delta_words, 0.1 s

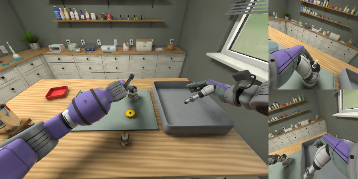R 233 261 338, -67 64 37, 48 0 88, 96, tips 15 -12 123, 21 106 124, 4 106 125, -13 107 122. L -11 350 505, 60 63 49, 63 0 -78, 27, tips 15 -17 124, 15 -72 125, 7 -45 63, -10 -43 56. Base. Head 1 35. Camera 435, 0 58 81, 100 0 0

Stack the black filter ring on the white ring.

R right 0t500500500i500500500m500500500r500500500 L left 1 close 15t500496499i501505499m500500501r500500500 E500500
